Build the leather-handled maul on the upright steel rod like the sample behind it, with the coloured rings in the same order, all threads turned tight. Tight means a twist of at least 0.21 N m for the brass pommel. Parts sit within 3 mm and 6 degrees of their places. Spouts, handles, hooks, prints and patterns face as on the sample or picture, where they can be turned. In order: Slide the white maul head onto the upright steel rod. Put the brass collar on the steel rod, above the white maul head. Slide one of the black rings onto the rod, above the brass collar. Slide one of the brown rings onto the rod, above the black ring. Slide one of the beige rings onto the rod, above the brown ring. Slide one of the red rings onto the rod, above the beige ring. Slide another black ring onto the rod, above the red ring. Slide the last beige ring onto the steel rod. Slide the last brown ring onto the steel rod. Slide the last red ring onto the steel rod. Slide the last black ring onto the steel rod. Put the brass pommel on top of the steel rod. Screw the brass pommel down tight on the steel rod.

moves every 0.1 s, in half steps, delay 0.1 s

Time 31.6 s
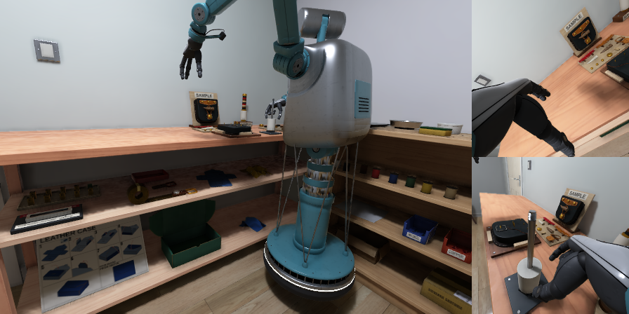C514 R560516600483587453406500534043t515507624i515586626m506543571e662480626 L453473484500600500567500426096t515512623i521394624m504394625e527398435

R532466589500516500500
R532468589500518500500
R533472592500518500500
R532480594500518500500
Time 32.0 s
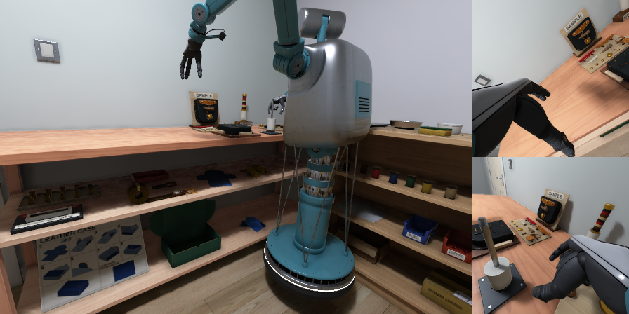C514 R566509619477587456411500546042t515508625i515586626m506543574e671472625 L453473484500600500567500426096t515512623i521394624m504394625e527398435

R532496594500518500500e520480493
R531516591500518500500e515486494
R530536586501518498500
R528552580501518498500
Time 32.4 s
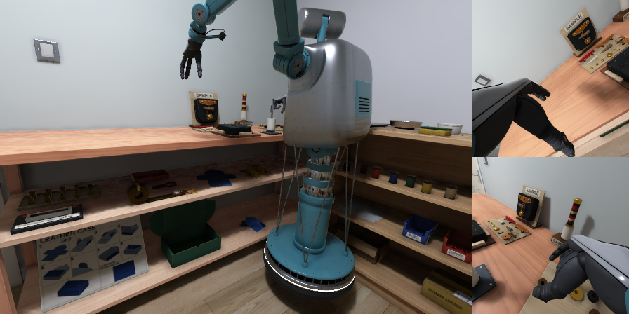C514 R573509639471586459418500557042t515508625i515586626m506543574e676468623 L453473484500600500567500426096t515512623i521394624m504394625e527398435

R528560577500518500500
R526562572500518500500
R523560566503514499500
R519554556503510499500
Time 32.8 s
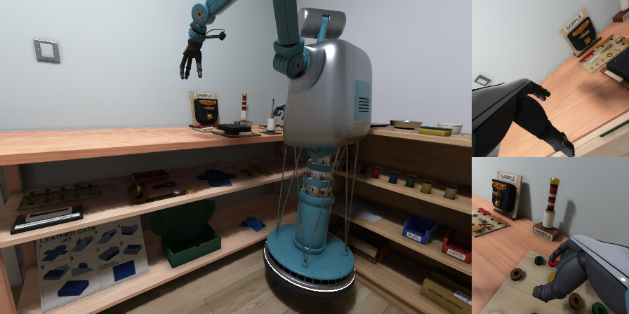C514 R579522656466586462426500567042t515508625i515586626m506543574e676471623 L453472484500600500567500426096t515512623i521394624m504394625e527398435

R516540541500506500500
R510522524
R503510511
hold
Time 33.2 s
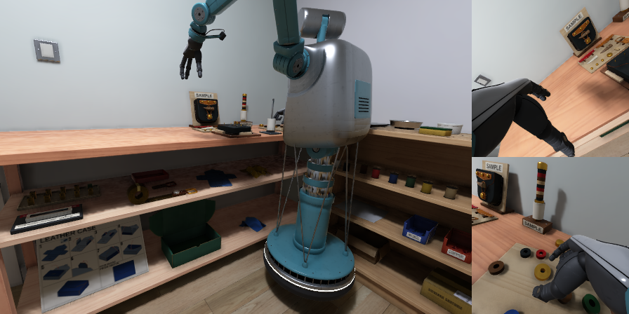C514 R581530664465586464428500570042t515508625i515586626m506543574e673475623 L453472484500600500567500426096t515512623i521394624m504394625e527398435

R500500500
hold
R498500499t500502500i500498500
R491504500t500504500i500496500
R484510500i500496500
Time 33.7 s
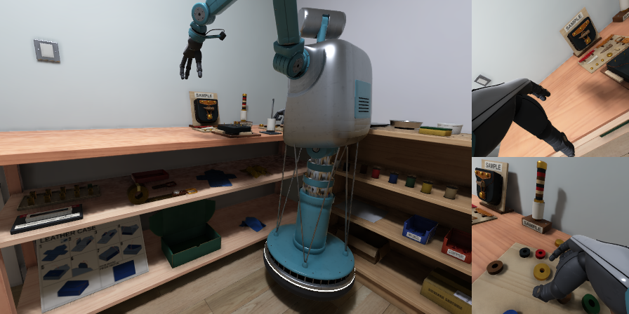C514 R581530664465586464428500570040t515509625i515584626m506543574e673475623 L453472484500600500567500426096t515512623i521394624m504394625e527398435

R479522500t500499500i500500499
R478530502t500506500i500493500
R486528501t500501500i500499500
R496520500t500505500i500494500
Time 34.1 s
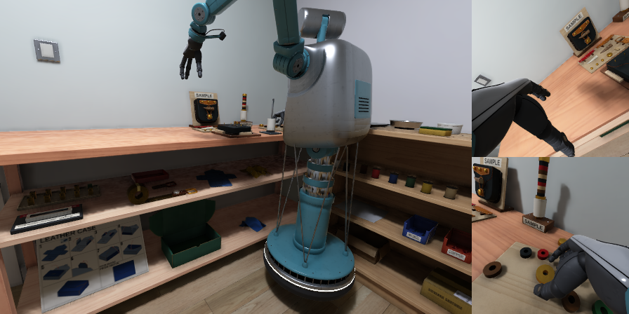C514 R577535664465586464428500570034t515513625i515579625m506543574e669478624 L453473484500600500567500426096t515512623i521394624m504394625e527398435

R500510500t500499500i500502500
hold
hold
R501504498
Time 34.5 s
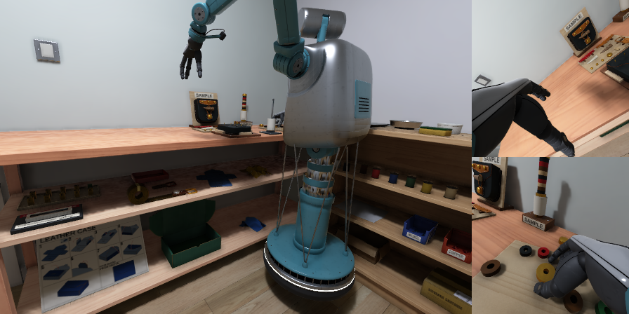C514 R576536664465586464428500570034t516513625i515580625m506543574e668480624 L453472484500600500567500426096t515512623i521394624m504394625e527398435

Rt499501500i500498500
R501502498t499505500i500495500
R500500500
Rt499505500i500495500
Rt499504500i500495500
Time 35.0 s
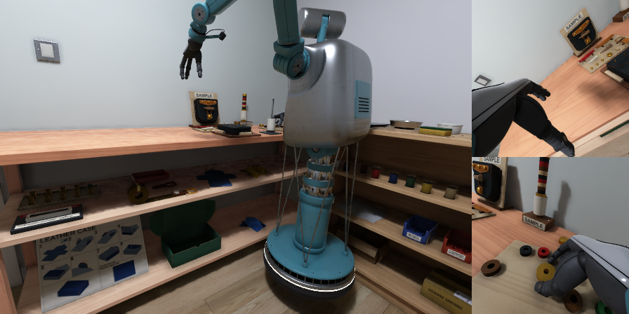C514 R576536664465586464428500570028t516516625i515576625m506543574e668480624 L453473484500600500567500426096t515512623i521394624m504394625e527398435

Rt499504500i500495500
Rt499504500i500495500
Rt499505500i500495500
Rt499502499i500498499
Rt500506499i501494499
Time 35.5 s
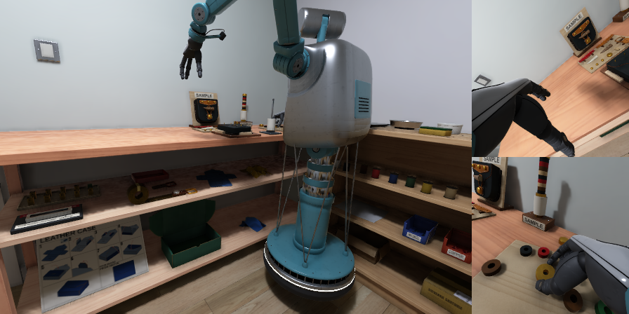C514 R576536664465586464428500570023t516519625i515571626m506543574e668480624 L453472484500600500567500426096t515512623i521394624m504394625e527398435

Rt500510498i501490498m500500497
Rt500507499i501494499
R500500500t500505499i500496499m500500497
Rm500500497
Rm500500497
Rm500500497
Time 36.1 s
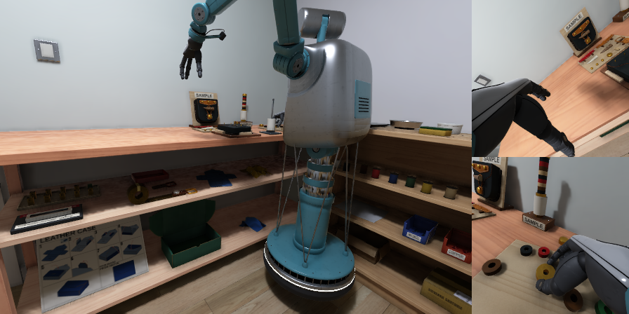C514 R576536664465586464428500570022t516520624i515571625m506543569e668480624 L453472484500600500567500426096t515512623i521394624m504394625e527398435

R500490500
R500474500
R497448496
R492424491
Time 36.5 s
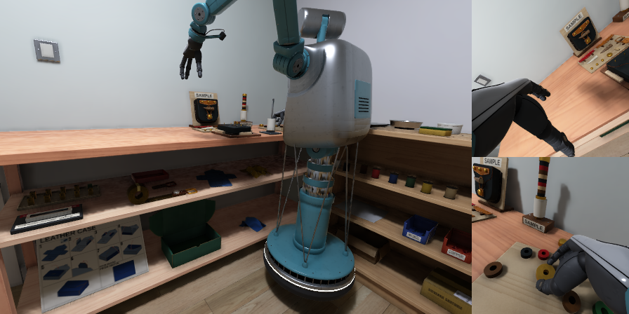C514 R576533664465587464428500570022t516520624i515571625m506543567e669479624 L453472484500600500567500426096t515512623i521394624m504394625e527398435

R479412477t500506499i501494499m500501499
R467412461t500507499i501493499e502466508
R457418446498494499500t500509499i501492499m500501498
R453424437499486497500t500510498i501491498m500501497
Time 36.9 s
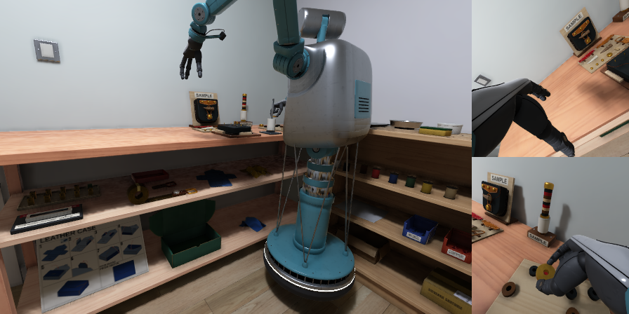C514 R571514657465587464428500569022t515520624i515570625m506544566e670472625 L453473484500600500567500426096t515512623i521394624m504394625e527398435

R458430428499482497500t501511498i501490498
R467436420497480498500i501489497
R479440415497478498500
R487442410499478497500
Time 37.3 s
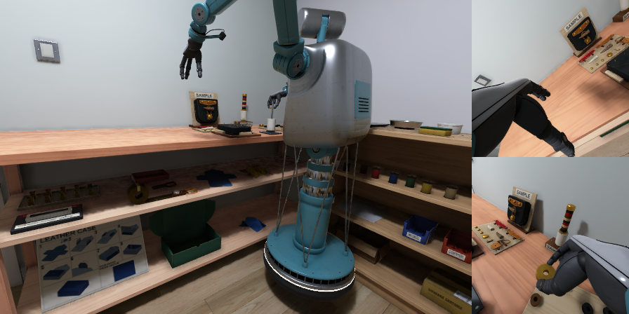C514 R563499641472587459419502559022t515521624i515570625m506545563e666469628 L453472484500600500567500426096t515512623i521394624m504394625e527398435

R491448406497478496500t500509499i501492499m500500499
R494452405497478498500t500505499i501496500
R495460415497480498500t499496502i499505503m500498511
R497480452t499498502i499503502
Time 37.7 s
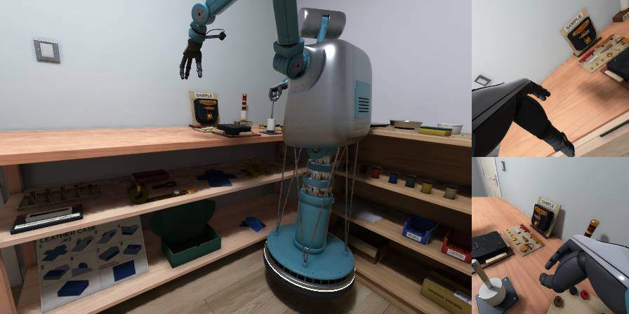C514 R562488621481587454411504545004t516533622i517559623m506545563e663467629 L453472484500600500567500426096t515512623i521394624m504394625e527398435

R498496487t499500502i499500502
Rt500504500i500496500
Rt500506500i501495500
R500500500t500506500i501494500
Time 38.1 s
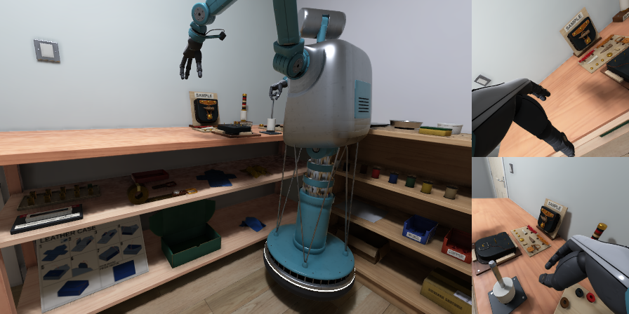C514 R562487617483587453410505543004t515532624i516560626m506543574e662466630 L453472484500600500567500426096t515512623i521394624m504394625e527398435

Ri501495500
Rt500505500i501494500
Rt500505500i501495500
Rt500505500i500496499
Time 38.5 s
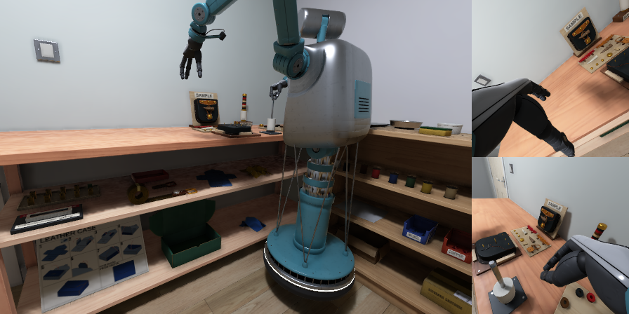C514 R562487617483587453410505543000t515538625i517554626m506543574e662466630 L453472484500600500567500426096t515512623i521394624m504394625e527398435

Rt500502499i500496499
Rt500504498i500494498m500500499
Rt500504498i501494498m500500497
hold
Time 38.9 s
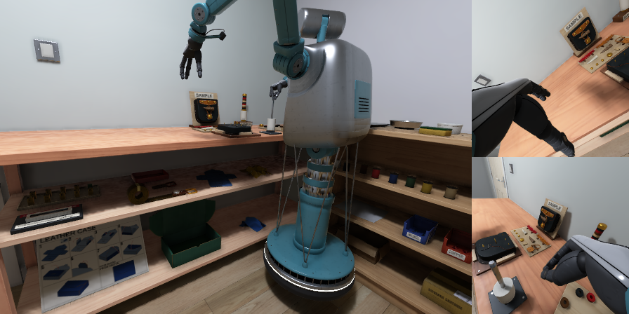C514 R562487617483587453410505543000t515540624i517551625m506543573e662466630 L453472484500600500567500426096t515512623i521394624m504394625e527398435

Rm500500497
Rm500500498
Rm500501498
hold
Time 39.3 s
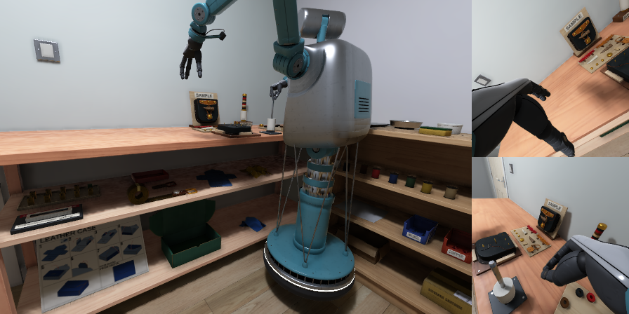C514 R562487617483587453410505543000t515540624i517551625m506543570e662466630 L453472484500600500567500426096t515512623i521394624m504394625e527398435

R501500498t500504499i500497499
R510494499t500497500i500503501m500500501
R523486497t500485501i499517502m500499503
R543472492502502501500t500476500i499523500m500499505
R563460490502506501500t500478500i499522499m500500504
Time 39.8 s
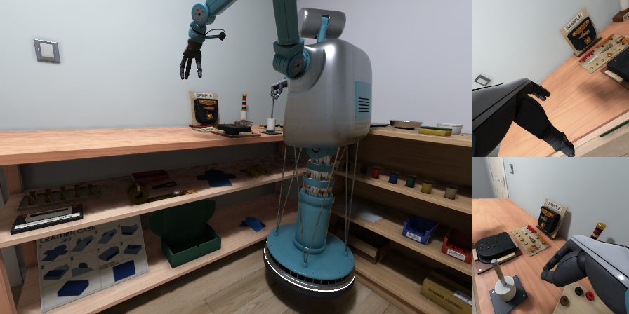C514 R564485616483587453410505543000t515535625i516556627m506544570e664465629 L453473484500600500567500426096t515512623i521394624m504394625e527398435

R580450488501508503500i499515497
R587446487501508503500
R590444487501508503500t500499500
R591444485499508502500i500501500
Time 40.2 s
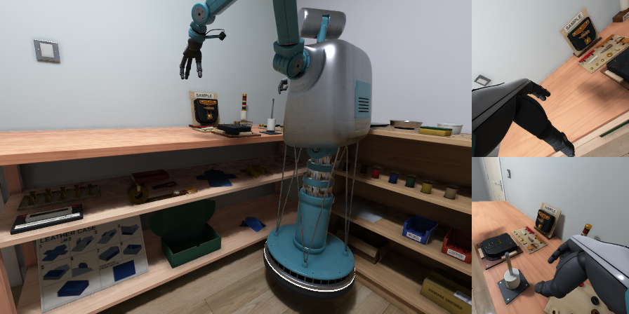C514 R580475614478587455412503548032t515514625i515578625m506544574e681458621 L453472484500600500567500426096t515512623i521394624m504394625e527398435

R591444485499508502500
R590444487501508503500
R585448488502506501500e559480419
R576452488500506500500
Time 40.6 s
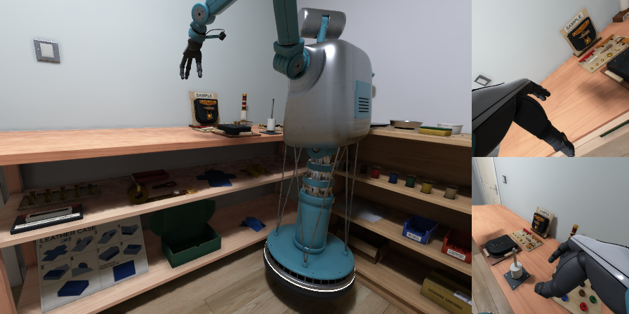C514 R599463611474587458416501554032t515514625i515579625m506544574e699449604 L453472484500600500567500426096t515512623i521394624m504394625e527398435

R555464492
R535478495
R517490498500500500500
hold
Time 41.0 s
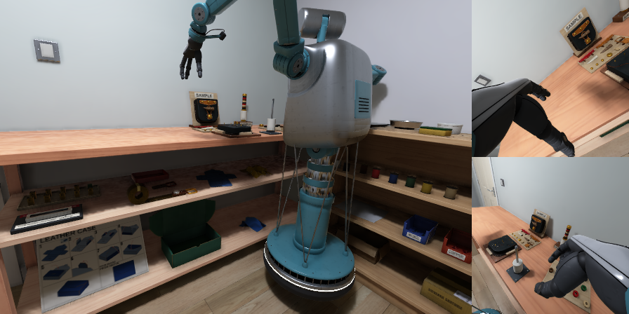C514 R612455609472587459417500556032t515514625i515579625m506544574e706448592 L453472484500600500567500426096t515512623i521394624m504394625e527398435

hold
hold
R500494500e501490498 L500494500
R503482499e504476493 L501482498e502484497
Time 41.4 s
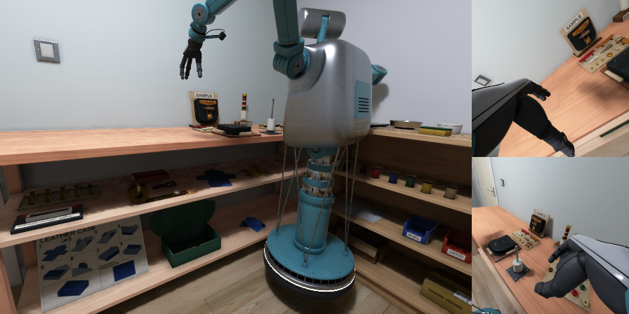C514 R612455609472587459417500556032t515514625i515579625m506544574e706448592 L453472484500600500567500426096t515512623i521394624m504394625e527398435

R503468499e505460491 L501468498e502470497
R501458498e504454497 L501458498e503458499
R500450500e501454503 L500448500e503450502
R500452500e501454503 L500450500e503450502
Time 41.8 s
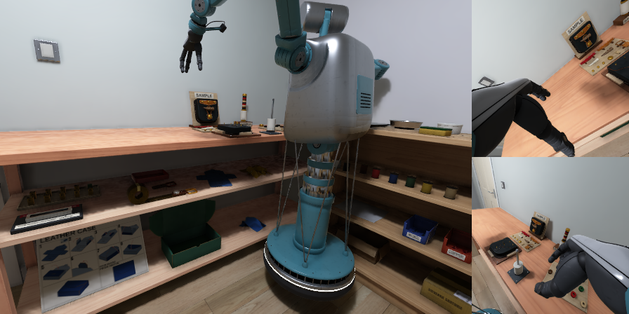C514 R613447609472587459417500556032t515514625i515579625m506544574e707440591 L453464483500600500567500426096t515512623i521394624m504394625e528392434

R500458500e503456499 L500458500502500501500e502454501
R500460500e503458499 L500462500e500456500
R500458500e502458501 L500460500e499456502
R499458502e502458501 L500458500e499456502
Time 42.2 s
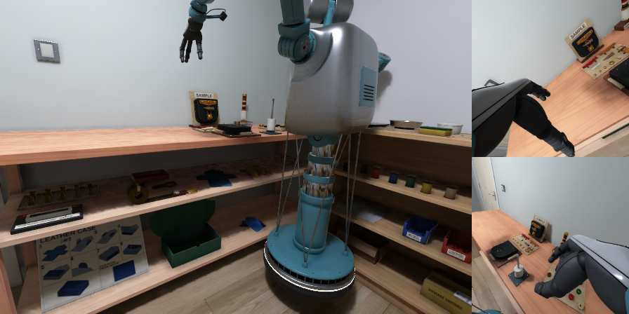C514 R613437609472587459417500556032t515514625i515579625m506544574e707430591 L453455483499600501567501426096t515512623i521394624m504394625e528382435

R499462502e503460499 L500462500e497456501
R500460500e503458499 L500460500e499456502
R500460500e502460501 L500460500e498456503
R498462499e502460501 L499462502e497458501
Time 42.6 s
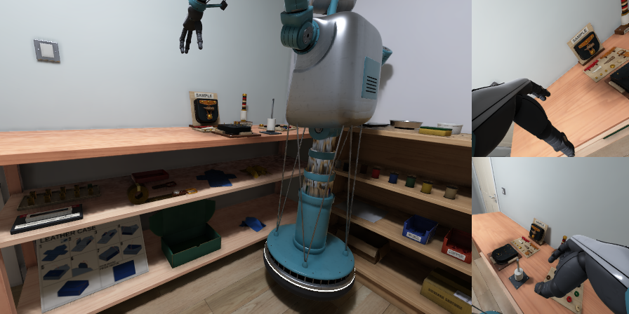C514 R613428609472587459417500556032t515514625i515579625m506544574e707421592 L453446483499600501567501426096t515512623i521394624m504394625e528372435

R497460501e502458501 L499462502e497458501
R499460502e502458501 L500460500e498456503
R499462502e503458499 L500460500498500499500e498456503
R499468502e505456496 L499466502e495460502
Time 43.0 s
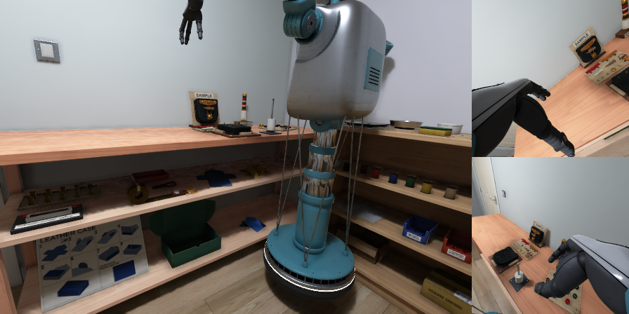C514 R613420609472587459417500556032t515514625i515579625m506544574e707412592 L453437484500600501567501426096t515512623i521394624m504394625e527363436

R499478502e507460492 L499480502e491466500
Re504476493 L497492501
R500498500
hold
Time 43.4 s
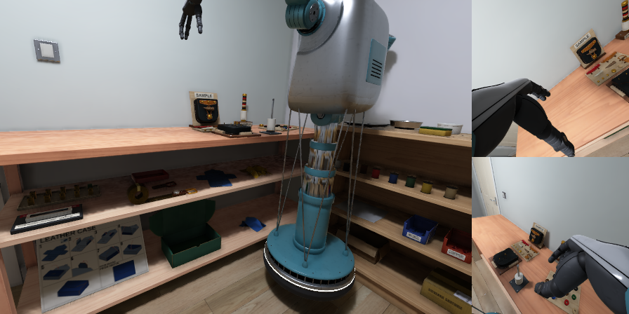C514 R613416609472587459417500556032t515514625i515579625m506544574e708404591 L453434484500600500567500426096t515512623i521394624m504394625e526356436

hold
hold
hold
hold
